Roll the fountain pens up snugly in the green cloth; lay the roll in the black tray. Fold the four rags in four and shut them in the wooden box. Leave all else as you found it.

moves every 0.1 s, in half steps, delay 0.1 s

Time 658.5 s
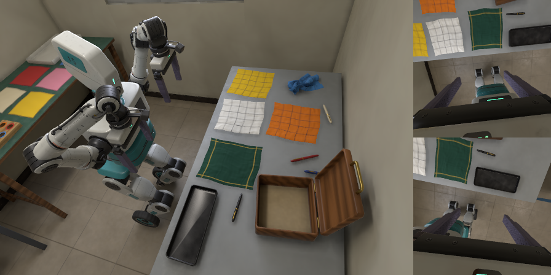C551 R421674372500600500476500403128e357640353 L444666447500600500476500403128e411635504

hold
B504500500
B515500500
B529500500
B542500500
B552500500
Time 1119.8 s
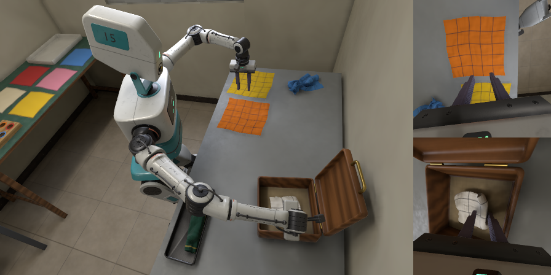C551 R548758341504593536489537408034e473683332 L520735517500600500403500525045e462672564

R497484483485500503500e496478499
R498484489485500503500
R499486496487500501500
R499482496485500501500
R499472496483500503503
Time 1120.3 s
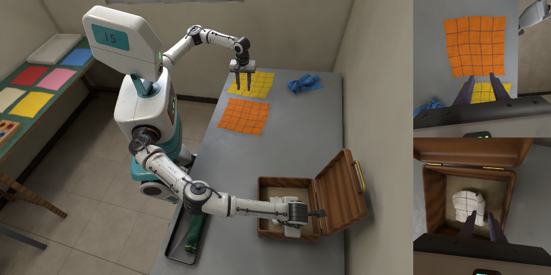C551 R548754338503597525488525404034e472678331 L520735517500600500403500525045e462673564

R500464498481500504500
R502458502481500504507
R505454507485500503500
R507450514489500502504
R512448521492500500500
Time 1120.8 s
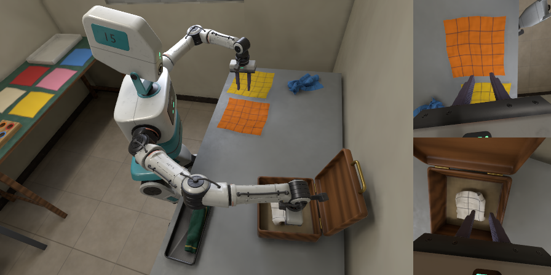C551 R548743338501600509488509401045e473671333 L520735517500600500403500525045e462673564

R517444526492498500503e520466529
R518442530491500502500
R520444531491500502500
R515458524494500501500
R511470517
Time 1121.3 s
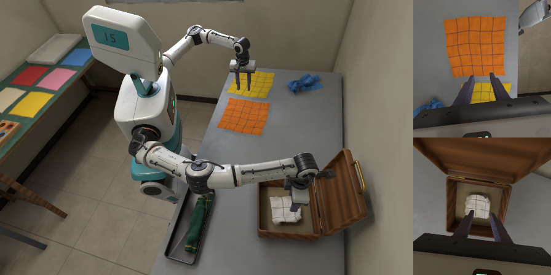C551 R553728346500600501488501401048e477663341 L520735517500600500403500525045e462672564

R506484509498500500500
hold
hold
hold
hold
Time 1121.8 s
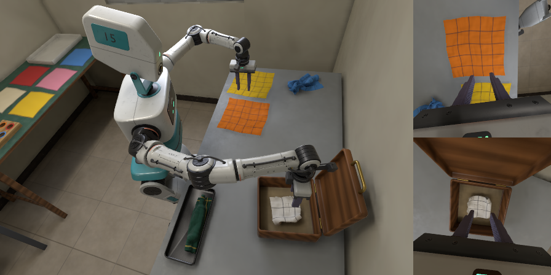C551 R554725348500600500488500401048e479662344 L520735517500600500403500525045e462672564

hold
R496500509500496500500
R494500519500494500500
R491500531500490500500
R487500540500486500500
R485498550500484500500
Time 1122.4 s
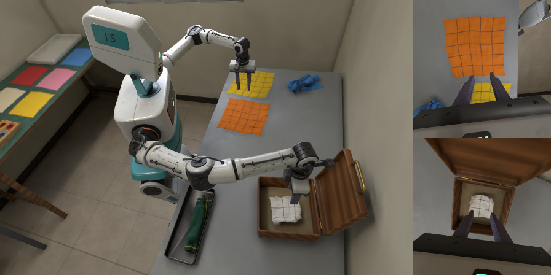C551 R553725351500600500493500400048e478661343 L520735517500600500403500525045e462672564

R483498560502480500500
R479500569502476500500e496486501
R476500577500474500500
R475498581500474502500
R474500582500474502500
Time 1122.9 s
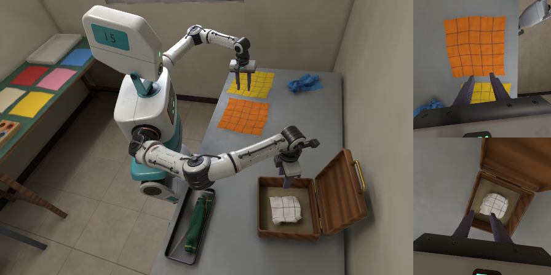C551 R547725369501600500513500401048e476658342 L520735517500600500403500525045e462672564

R474502582502472500500
R474500582502472500500e508490518
R474500582502472500500e511486525
R474500582500472500497e513488527
R474500582500472500500e514492530
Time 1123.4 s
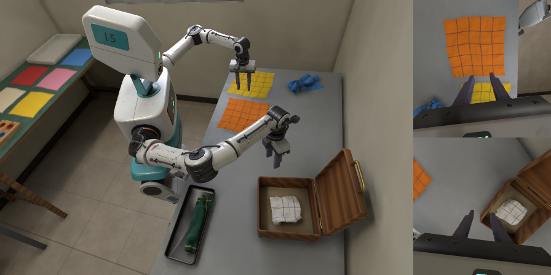C551 R540725391500600500539500408048e479656347 L520735517500600500403500525045e462672564

R474500582500474500500e515492534
R472500582502474500500e517494536
R472502582502474500500e518496539
R473506580500474500500e519498543
R472508582500474500500e519498547
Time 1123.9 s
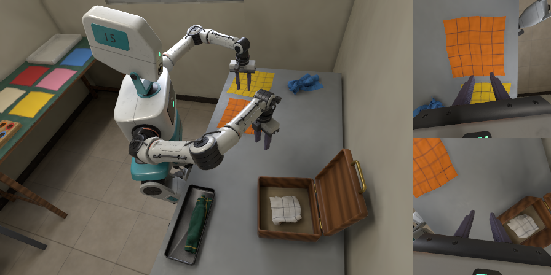C551 R532725414500600500561500421045e483654357 L520735517500600500403500525045e462672564

R474508582502474500500e518500549
R475510581502474500500e516502548
R473512580500474500500e515504552
R473514580500474500500e515506556
R472516582502474500500e514508558
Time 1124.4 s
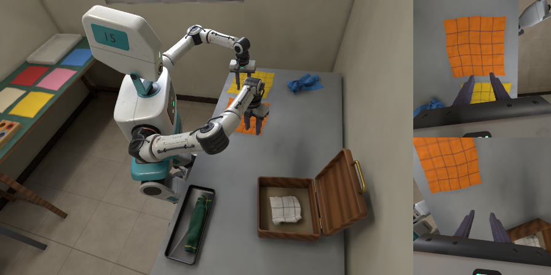C551 R524728436500600499579499438045e488654371 L520735517500600500403500525045e462672564

R473518580502476500500e512508560
R473516578500476500500e509510563
R474516576500476500500e505512562
R477516571502476500500e502512556
R479516561502480500500
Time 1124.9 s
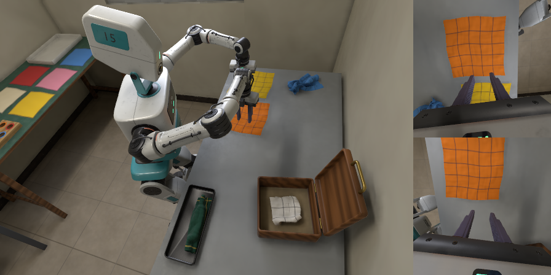C551 R516733458500600499591500459045e490656388 L520735517500600500403500525045e462672564

R483514550500484500500
R485512542500486500500
R489508532502490498500
R493506523502494498500
R496502511500496500500
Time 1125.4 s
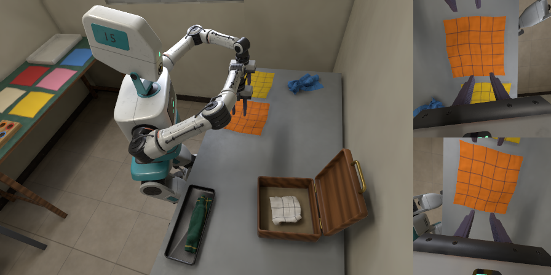C551 R511736471500600500596500473045e490659400 L520735517500600500403500525045e462672564

R499500504
hold
hold
R500526500500504500500 L506526499500504500500
R500554502500506500500 L513556499500506500500
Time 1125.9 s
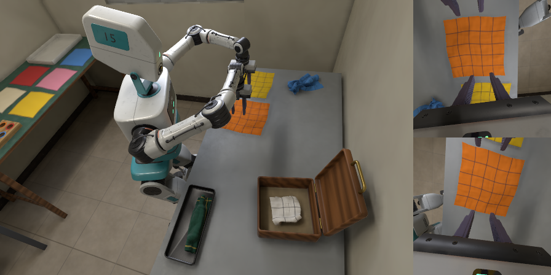C551 R510736473500600500597500475045e490660401 L520735517500600500403500525045e462672564

R502574502500508500500e507530508 L519578496500508500500e514524491
R502580502500510500500e506532509 L519586496500510500500e515526487
R500574502500510500500e506536511 L517578497500510500500
R502562502500508498500e505532507 L515566497500508500500
R502544502e503524507 L511546498
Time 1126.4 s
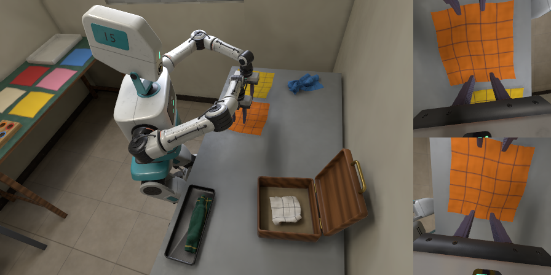C551 R511755473500600500595500467045e491669403 L525755516500600500405500533045e466679561

R500532500e502516502 L502532498
R500526500e502514502 L500526500
R500522500e502514502 L500522500
R500518500e500508500 L500518500
R500514500 L500514500
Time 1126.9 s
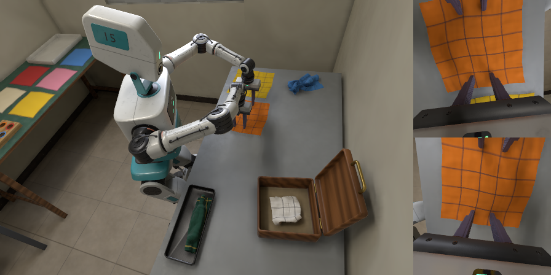C551 R511764474500600500594500466045e492674405 L526764516500600500406500534045e467683560

R500508500 L500508500
R500506500 L500506500
hold
R500504500500500500494 L500504500500500500494
hold
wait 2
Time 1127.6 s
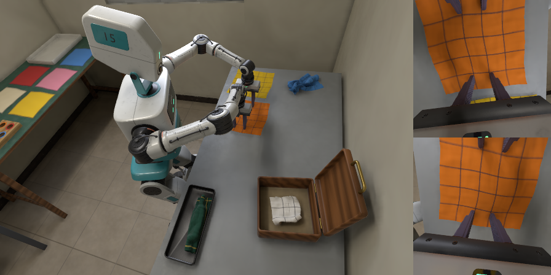C551 R511766474500600500594500466045e492675405 L526766516500600500406500534045e467684560

hold
hold
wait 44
R500504498500500500493 L500504502498500500493
hold
hold
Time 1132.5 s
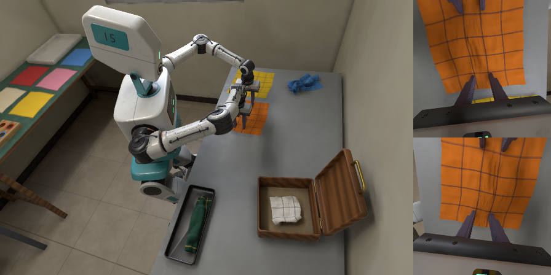C551 R511766474500600500594500466039e492675405 L526766516501600499406501534039e467684560

R500504500500500500504 L500504500500500500504
R500504500500500500504
hold
R500504500500500500493 L500504500500500500493
hold
hold
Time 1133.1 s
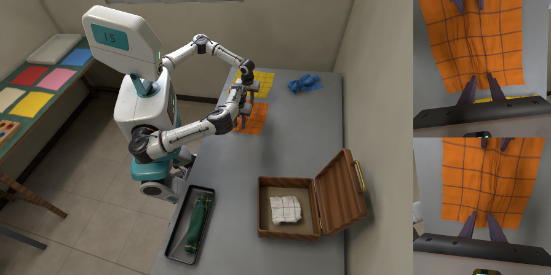C551 R511766474500600500594500466033e492675405 L526766516501600500406501534033e467684560

hold
R500504500500500500493 L500504500500500502493
hold
L500504500500500500500
R500504500500500500493 L500504500500500500493
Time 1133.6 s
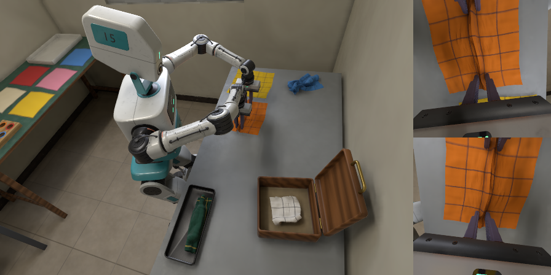C551 R510766474500600500594500466018e492675405 L526766516500600500406500534019e467684560

hold
R502504498500500500496 L500504500500500500496
hold
hold
R500504500500500500495 L500504500500500500495
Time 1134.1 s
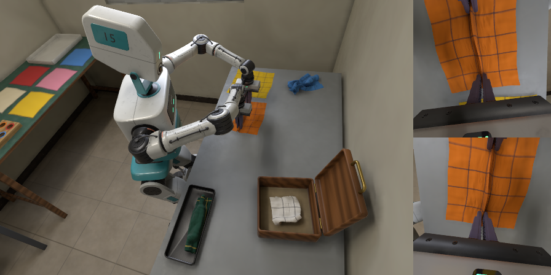C551 R511766474500600500594500466005e492675405 L526766516500600500406500534005e467684560

hold
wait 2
R500500500 L498500502
R500496500 L498496502
R500492500 L498490500
R498486500 L498486500
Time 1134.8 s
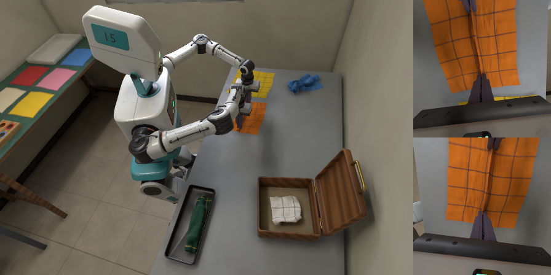C551 R511766474500600500594500466002e492675405 L526766516500600500406500534002e467684560

R498484500 L498484500
R498482500 L498482502
R498480502 L498482502
R498480502500498502500 L498480502
R498480502 L496478501500498500500
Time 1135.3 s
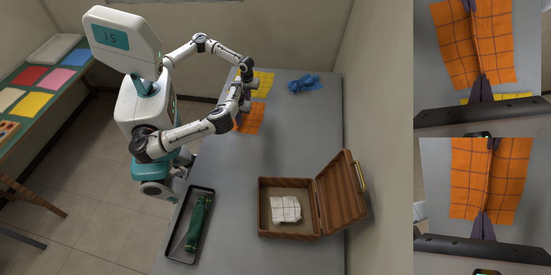C551 R510761474500600500594500466002e492672404 L525761516501600500406501534002e466683561

R498478500 L496476501
R496474501 L496476501
R496474501e496478499 L496476501
R496476501500498500500 L493476503500498502500
R496476501 L491474502
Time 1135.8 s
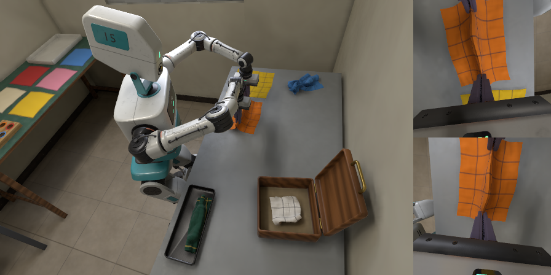C551 R509755474500600500594500467002e491668403 L524755516501600500406501533002e465680562

R494474499 L492474498
R493474496 L491474496
R490474492500498500500 L487474493500498500500
R486472487 L486472489e500482498
R484472480500498502500 L482472480502498502500
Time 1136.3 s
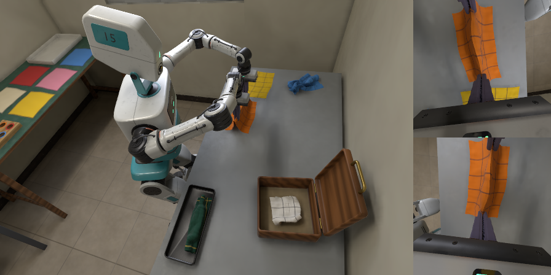C551 R507748473500600500595500468002e491664401 L521748516500600500405500532002e463678563

R483472476 L479472475
R480472471 L478472471
R476472466502498502500 L476472468500498502500
R475474464501498504500 L475474466501498504500
R475476462e494478460 L473476464
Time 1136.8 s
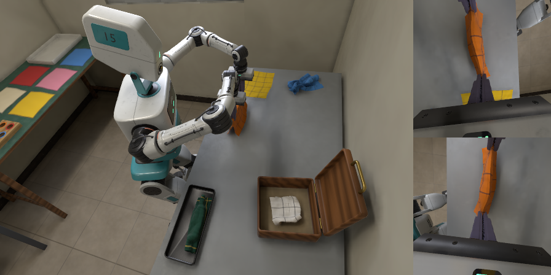C551 R502740466499600501595501469002e491659392 L516740509499600500405499530002e464673562

R476478460499498504500e492478460 L473478462500498502500
R474482460 L471482461500498502500
R475484462499498504500 L473486462501498504500
R475488464 L475488464
R477492464502498502500 L475490464
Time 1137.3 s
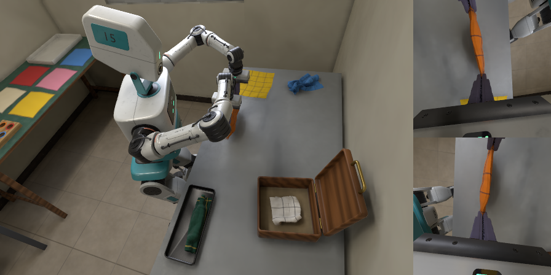C551 R495734455496600501596504471002e489654381 L509734498496600501404496529002e467670558

R476492466502498502500 L475492466500498502500
R476494466 L475494466e509488486
R476496466500498502500 L474496468500498502500e510486484
R477496464500498502500 L475496466500498502500
R477496464500498502500 L475496464
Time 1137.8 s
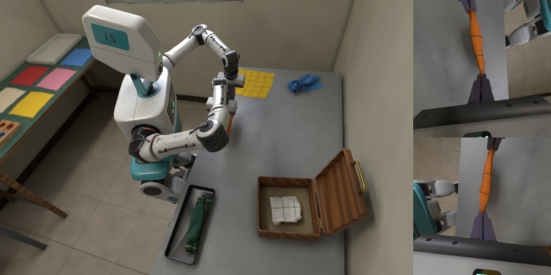C551 R489732445495600502596506472002e487653370 L502732488495600501404495528002e470668554

R477496464500498502500e485492466 L475496464500498502500
R477496462500498502500 L473496464
R475496462 L473496464502498502500
R475496464500498502500 L473496464
R475498464499498504500 L473498464500498502500
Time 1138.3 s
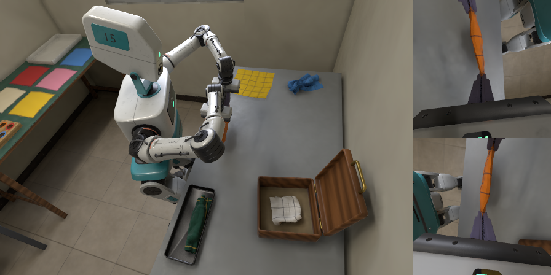C551 R483731435494600502596507473002e483652360 L495731478494600502404493526002e474666548

R475498464 L473498466500498502500
R475498464500498502500 L473498466
R475500464502498502500 L473498466499500504500
R475500466 L475500466e510488471
R474500468499500504500 L474502468501498504500e511486470
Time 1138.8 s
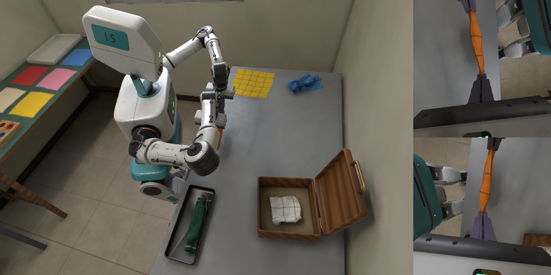C551 R476730425492600503596509475002e479653349 L487730468492600502404492525002e478665541

R470504467499500504500 L470504467e513496468
R470512469501500504500 L470510469501500504500
R479518475501500506500 L479518475501500506500
R493524484500500508500 L493526484501500506500
R512530490502500509500e500518490 L512532490501500506500
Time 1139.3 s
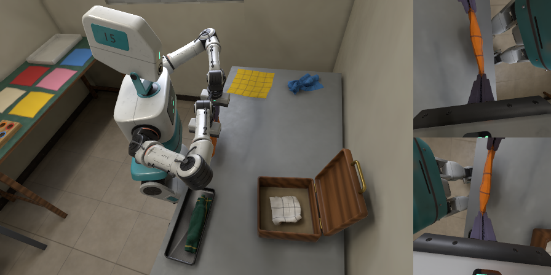C551 R469733416488599503596512475002e474656340 L480733460488599503404488525002e482664533

R526534491502500509500 L526534491502500509500
R531532490503500507500 L531532490502500509500
R533528491503500507500 L533528491503500507500
R535524491501500506500 L535522491501500504500
R537522489501500506500 L537522491501500504500
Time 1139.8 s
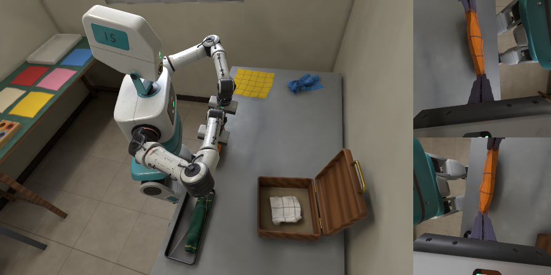C551 R475741414480598505595520475002e475662338 L486741457480598505405480525002e485671528

R537522489503500505500 L537524491501500506500
R535524489503500505500 L535524491503500507500
R533524491501500504500 L535522491503500505500
R533524491501500506500 L535522491501500504500
R532522493 L533524491501500504500
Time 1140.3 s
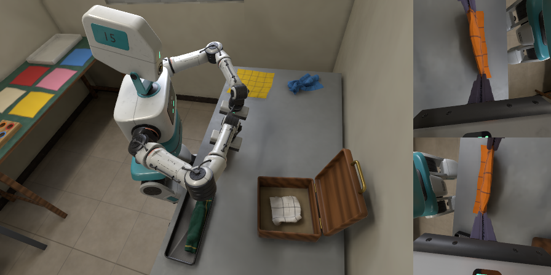C551 R485748411475596507593526476002e476668338 L496747455475597507407474524002e487676521

R532522493501500504500 L531524490501500504500e504510470
R528522492501500504500 L528522492501500504500
R526520493501500504500e507510506 L528520492
R526520493502500502500e508504510 L526520493502500502500
R526518493502500502500 L524518495501498504500
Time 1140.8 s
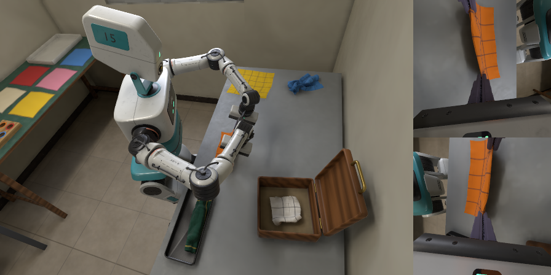C551 R493754409470595508592531476002e479672340 L505754453470595507408469524002e488680513

R524518493502500502500 L522518494
R520516494502500502500 L522516494502500502500
R517516495500500502500 L520516494
R519514496500500502500 L518516494502500502500
R517514495502500502500 L517514495
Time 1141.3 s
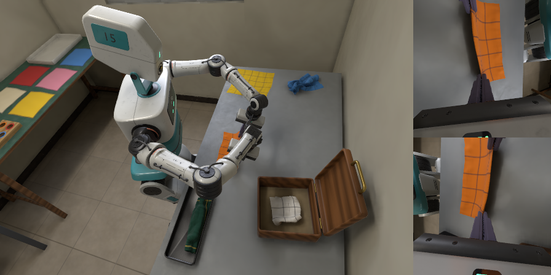C551 R500759408467594509591534476002e481675342 L511758451467594508409466523002e489684505

R515512495502500502500 L515512495500500502500
R513510497 L511510496
R511508496500500502500 L511508498
R507506497 L507506497502500500500
L502502498
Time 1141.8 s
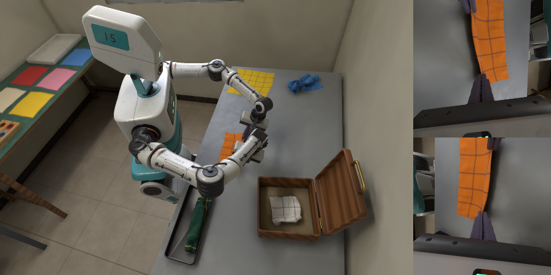C551 R504762407465593509590536477002e482677344 L515762450466594508409465523002e488687500

hold
hold
hold
R504502499 L504504499500500502500
R509506498502500502500 L509506498
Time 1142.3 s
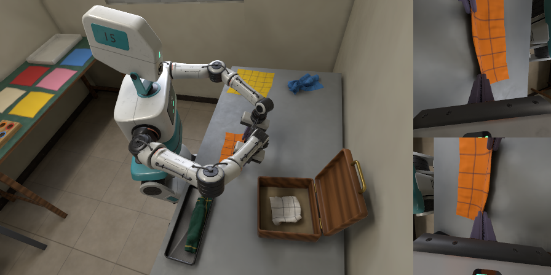C551 R504762407465593509590536476002e483677344 L515762450465593509409464523002e488687499

R509508498 L507508497
R506506499 L507506497
hold
hold
hold
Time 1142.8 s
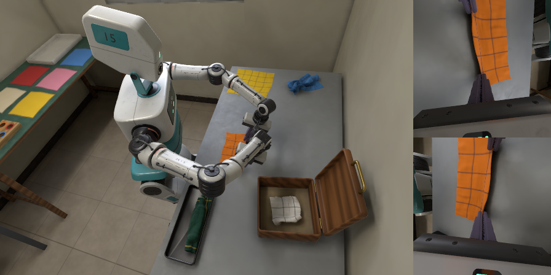C551 R506763406464593509590537477002e483679345 L517763450465593509410464523002e488688496

R500500500500500500510 L500500500500500502510
hold
hold
L500498500
hold
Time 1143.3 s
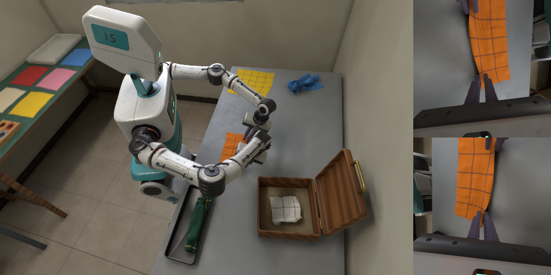C551 R506763406464593509590537477012e483679345 L517763450464593509410463523012e488689495

hold
R500498500500500500508 L500500500500500498508
R498498500 L498498502
R496496501500500500508 L495496503500500500508
R493496503 L494496501
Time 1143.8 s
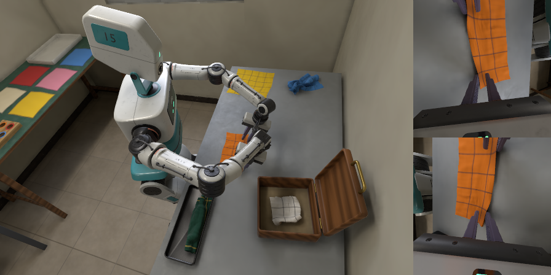C551 R505763406464593509590537477028e483678345 L517763450465593509410464523028e488688496

R493494503 L494494501
R496490501 L496490501
R502482498 L500482500
R509472498 L507472497
R509470498500500498503 L511470498
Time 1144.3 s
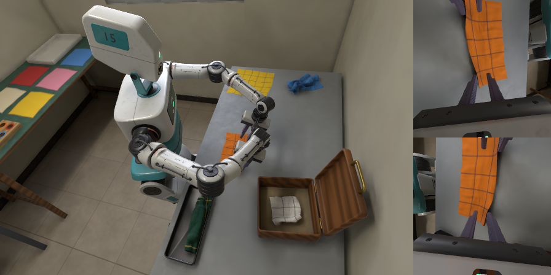C551 R505760406464593509590537477028e483677344 L516759450464593509410463523028e488687498

R506474499499500496500 L507476504500500498500
R504476501496500491509e496474499 L505478507499500494500
R505470503495500487500e496480499 L506472509498500491500e503470535
R505470505495504487510e491472494 L507466514496500489500
R505476505496510489500e493474496 L508466518495500487500
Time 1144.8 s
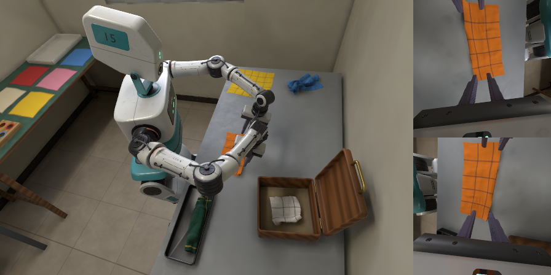C551 R507752407472596507592529475042e481672344 L518752451469595508408468524028e489682501

R504482509496516491503 L509472524497500487500
R504486511495522495500 L510482529498502491500
R503488513497528497503 L510490531497502495497
R503488513496528499500 L509494533499502496500
R501488513496528499500 L509494537499502496496
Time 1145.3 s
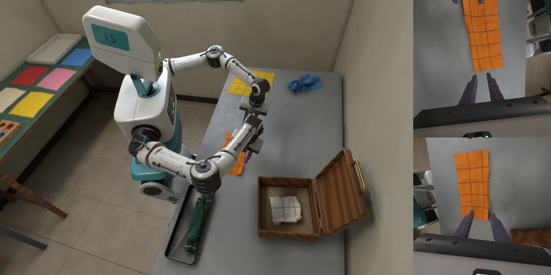C551 R508747410479598508587522456047e480668343 L520746459478598505406478525028e488676513

R501488513497528497500 L508494539499502496500
R499490512497528497505 L508496540499502496500
R499492512495528497500 L508496540499502496500
R501492513495528497503e500482508 L509496543499502496497
R501492513497528497500e501482506 L508494547499504496500e488490536
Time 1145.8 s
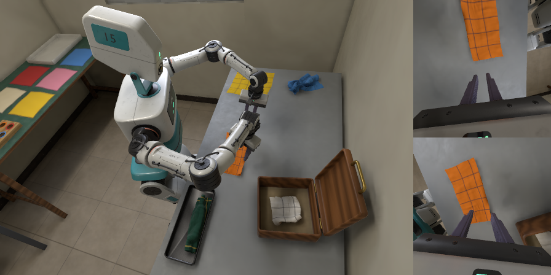C551 R508744413484598508573517434055e480665344 L522745470483598504405483527021e486675524

R499492512496528499503e501486506 L506496548499504496500e487490540
R497492514496528499500 L506496548499502496500e487494540
R497494516497528497503 L506498550499502496500e485496542
R497494514497530497500 L507496553499502496500
R497494514497530497500 L507496555499502496496
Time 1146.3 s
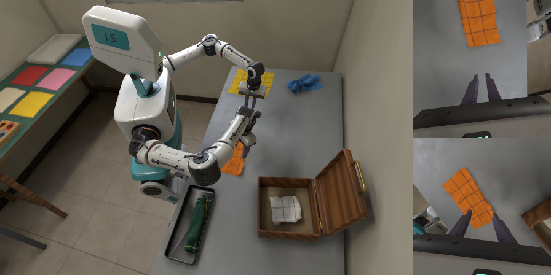C551 R507742417489599508552513416061e480661346 L524744483488599504406487530021e482673535

R497496514495528497500 L506498557499502496500
R497496516494528499505 L506498559499502496495
R495496515496528499500 L506498560498502498500
R495496515497528497503 L505498562499502496500
R495496515497528497500 L505498564499502496500e470496543
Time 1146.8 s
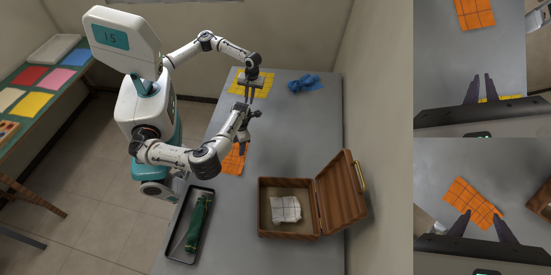C551 R506741421493600506527508404069e481657349 L525743500491600502406491532016e476673547

R494496517497528497503e502480519 L506498567499502496497e471494541
R492498517497528497500 L506498569499502496500
R492498517497528497503 L505500573499502496500
R492498517496528499500 L505500575499502496500
R492498517496526499500 L505500573499502496500
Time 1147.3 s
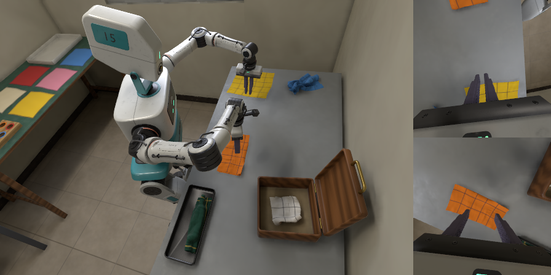C551 R504740425497600504500504400075e481653354 L527743519496600501406496534013e467673559

R493500515497526497500 L504500568499502496500
R493500513497522497504 L505500562498502498497
R496500511496518499500 L505500554500502498500e480496516
R496500509498514500500 L503500542500502498500
R496500507498512500500 L502498531
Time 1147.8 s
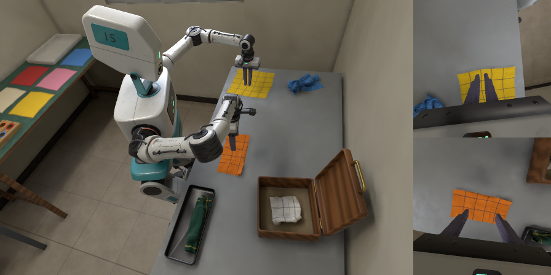C551 R502740429499600500479500402079e483650360 L528743536499600500407499536010e460675566

Re498488510 L502500521500500498500
R500500502500502500500
hold
hold
hold
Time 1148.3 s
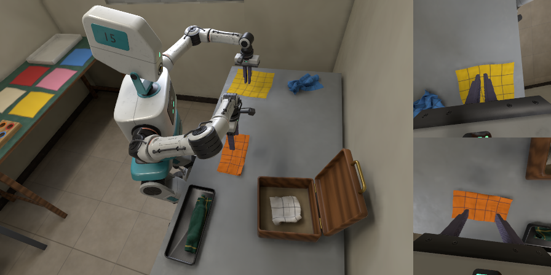C551 R502740430500600500475500403079e482648362 L528743539500600500407500536010e458675568

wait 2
R498520502
R497544503
R497562505 L500500500
R496568507
R496562507
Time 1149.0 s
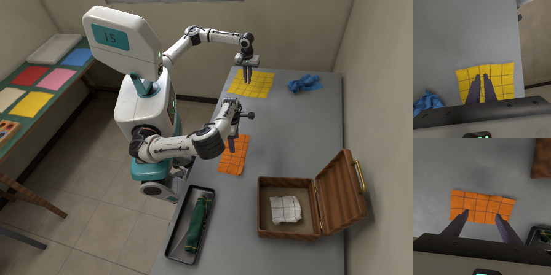C551 R502748430500600500475500403079e485652363 L528743539500600500407500536010e458675568

R499550506
R499538504
R500530502e506508509
R500526500
R500522500
